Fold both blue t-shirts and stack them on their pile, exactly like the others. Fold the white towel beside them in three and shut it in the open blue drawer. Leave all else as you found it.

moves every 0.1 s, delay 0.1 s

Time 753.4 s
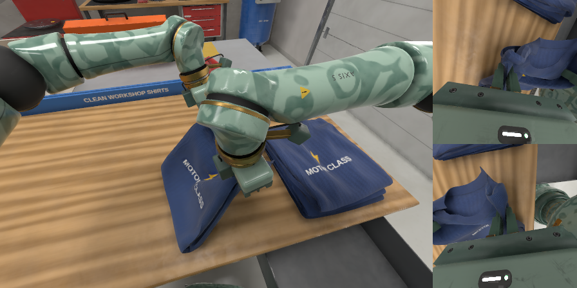C549 R514579299517597515538507408008e575525303 L497582341529594483530474408008e421529310 E503549

R503468498497495496500 L494468493502494497500
R503470498498496496500 L494469493502494497500
R501481498499497497500 L496481496
R500493499
L501500500
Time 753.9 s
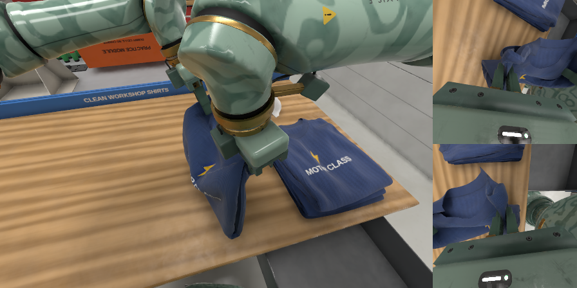C549 R515564298523596513545501411008e574512301 L494567338534593489537475411008e413523307 E503549

hold
hold
hold
R500500499499500500500
hold
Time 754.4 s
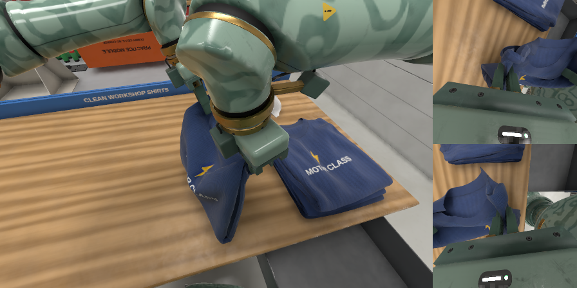C549 R515564297523596513545501411008e574512301 L494567338534593488537475411008e414523307 E503549

hold
hold
hold
hold
hold
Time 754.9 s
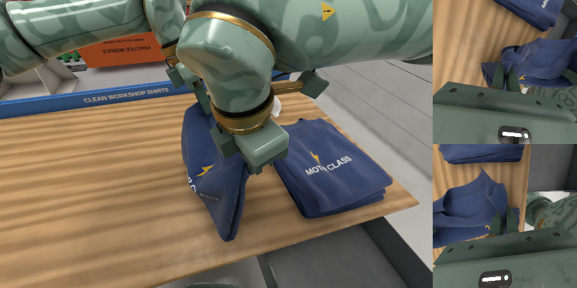C549 R515564297523597512545500411008e574512301 L494567338534593488537475411008e413523307 E503549

hold
hold
hold
hold
hold
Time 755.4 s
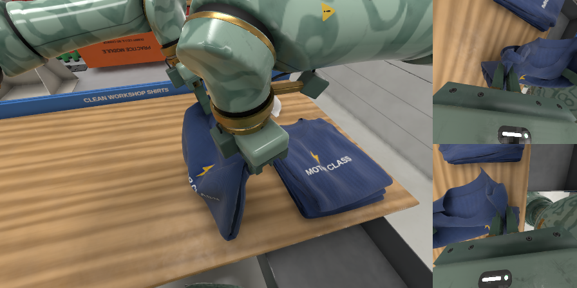C549 R515564297523597512545500411008e574512301 L494567338534593488537475411008e413523307 E503549

hold
hold
hold
R511488499500495499500 L504488494501495500500
R521478498501491498500 L508477489501490499500
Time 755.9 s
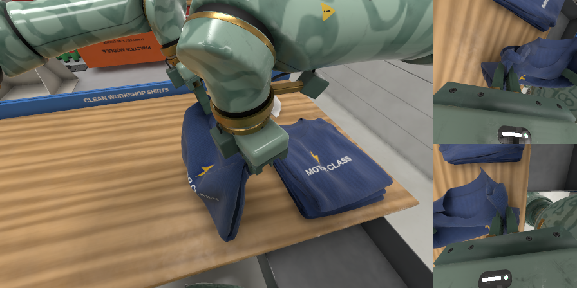C549 R516563297523597512546500411008e574512300 L494567338534593488538475411008e414523307 E503549

R526473496501489498500 L511472485501489498500
R525473496501489498500 L511473485501489498500
R525474498501490498500 L510474487501489498500
R525474498501490498500 L509474487501489498500
R525474498501489498500 L510473486501489498500
